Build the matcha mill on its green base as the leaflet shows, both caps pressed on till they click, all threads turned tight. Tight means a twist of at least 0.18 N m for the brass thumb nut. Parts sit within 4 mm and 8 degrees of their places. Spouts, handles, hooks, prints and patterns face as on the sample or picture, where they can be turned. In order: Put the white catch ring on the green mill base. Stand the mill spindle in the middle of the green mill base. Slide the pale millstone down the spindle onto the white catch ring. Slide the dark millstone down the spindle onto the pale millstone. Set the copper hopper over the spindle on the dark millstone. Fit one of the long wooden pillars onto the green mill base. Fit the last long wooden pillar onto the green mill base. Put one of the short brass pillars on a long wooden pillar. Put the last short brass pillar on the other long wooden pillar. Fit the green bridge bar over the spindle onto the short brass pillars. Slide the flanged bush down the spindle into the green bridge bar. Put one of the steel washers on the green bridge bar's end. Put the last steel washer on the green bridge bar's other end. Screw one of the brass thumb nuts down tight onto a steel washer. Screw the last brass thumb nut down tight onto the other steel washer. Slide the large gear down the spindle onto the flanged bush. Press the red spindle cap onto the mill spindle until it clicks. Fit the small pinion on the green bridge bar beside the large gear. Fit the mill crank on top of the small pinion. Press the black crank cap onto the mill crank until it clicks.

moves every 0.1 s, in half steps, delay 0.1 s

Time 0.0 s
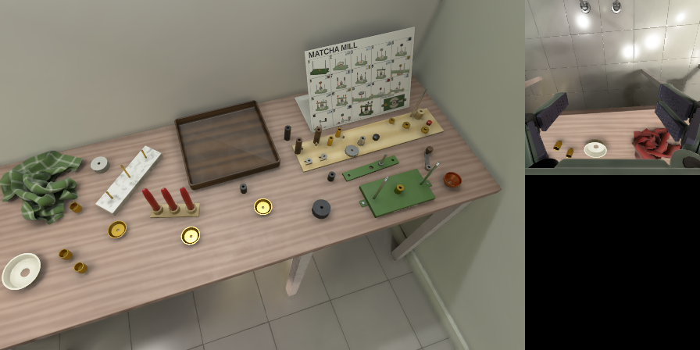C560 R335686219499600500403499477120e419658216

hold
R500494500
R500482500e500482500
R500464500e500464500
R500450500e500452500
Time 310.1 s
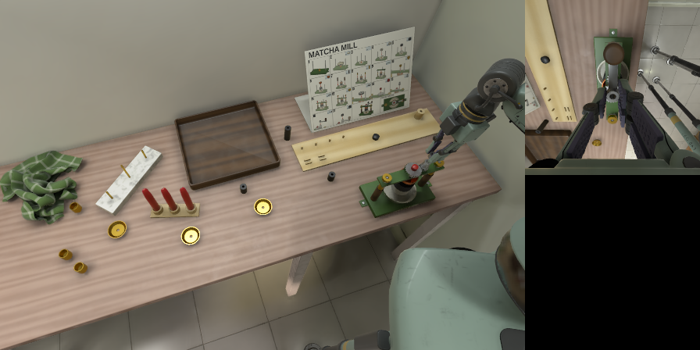C560 R616681376488599496531500405017e678650313

hold
hold
R500512500
R501522502
R501524502
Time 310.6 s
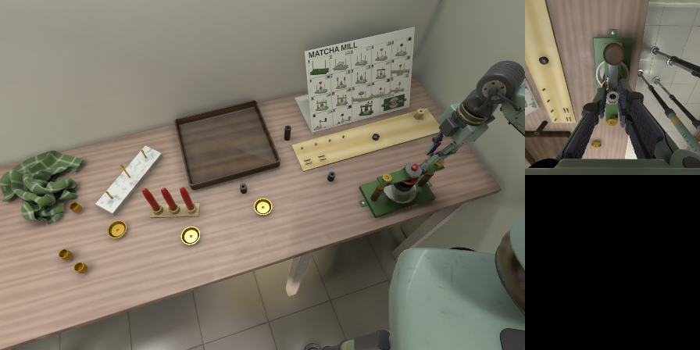C560 R616683376488599496531500405017e679650313

R501518502
R500510500
hold
hold
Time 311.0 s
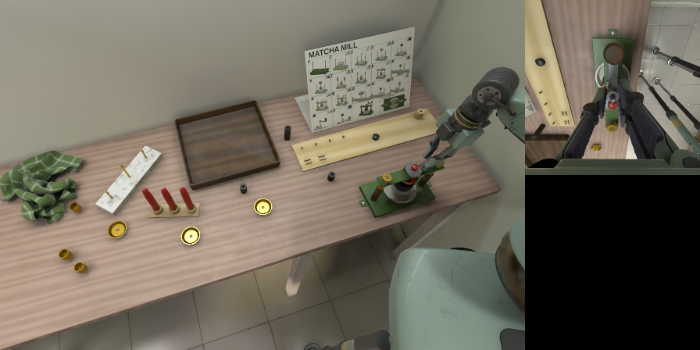C560 R617687376488599496531500405017e680652313

R500502500500500500510
hold
hold
hold
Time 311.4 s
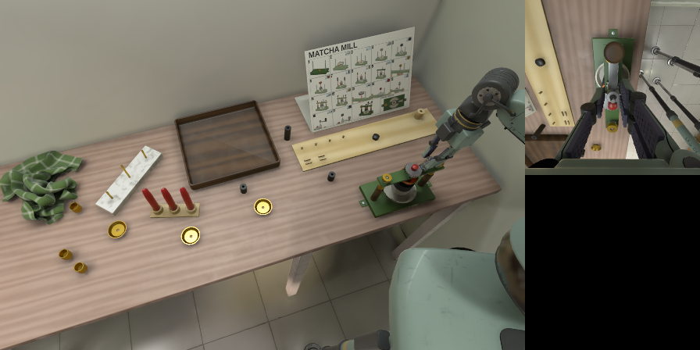C560 R617687376488599496531500405026e680652313

hold
hold
R500478500
R499458505
R491450528501502497500
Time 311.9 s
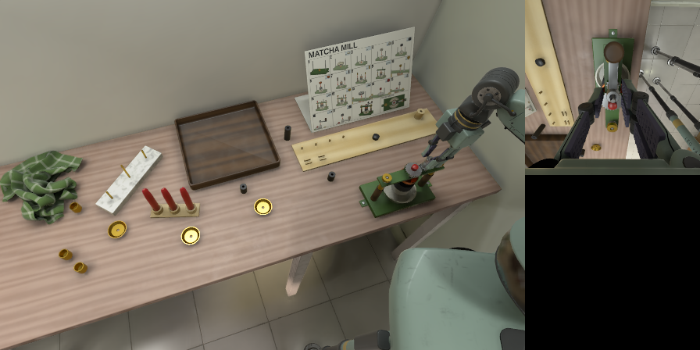C560 R617686376488599496531500405027e679651313

R482464554501502495516
R474500575501504495500e464484566
R470538584503504494500e467502572
R471566583503504494500e472516569
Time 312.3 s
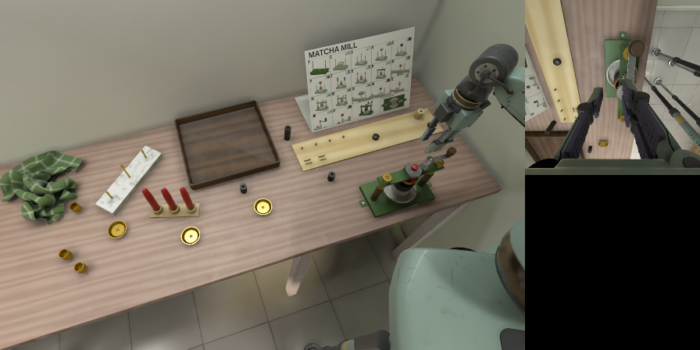C560 R613679386491600497530500405032e673646321

R474578579503504494500
R475582577502504496500
R475582577504504495500
R475584577504504495500
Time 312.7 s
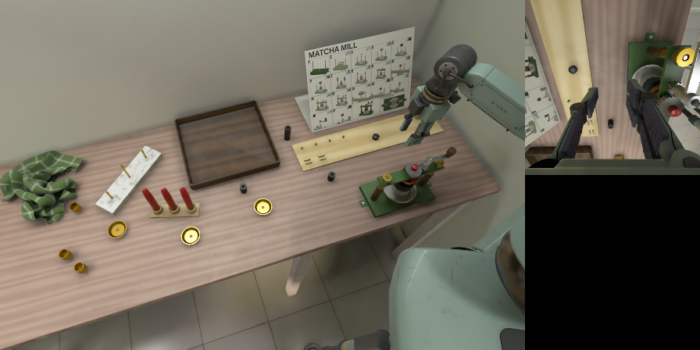C560 R608694402495600497527499404043e668650335

R475586577503504494500
R475582574
R474578572504502495500
R480562558504502495500
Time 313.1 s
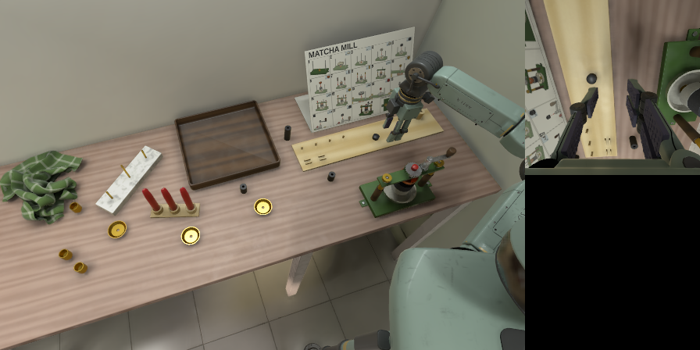C560 R603710418498600498525499403043e660656349

R486546540
R494524522502502499500
hold
hold
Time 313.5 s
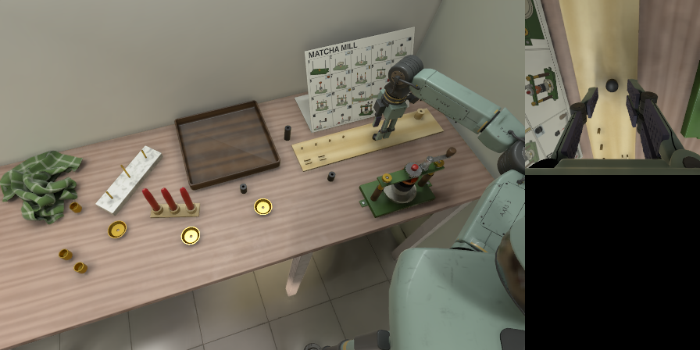C560 R600720427501600499523499403043e654661356

hold
hold
R500514500
R500526500501500502500
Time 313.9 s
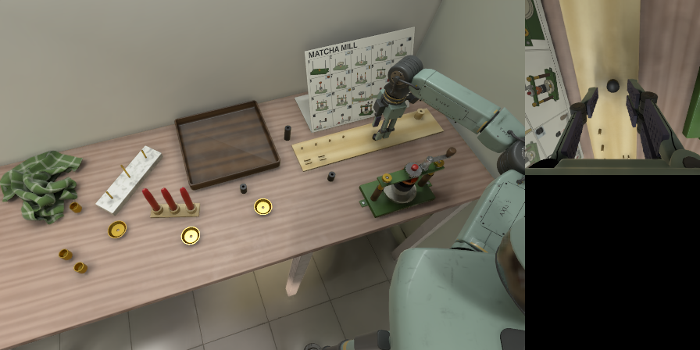C560 R600720427501600500523500403043e655661356

R502532499
R502528499
R499524498
R500518500
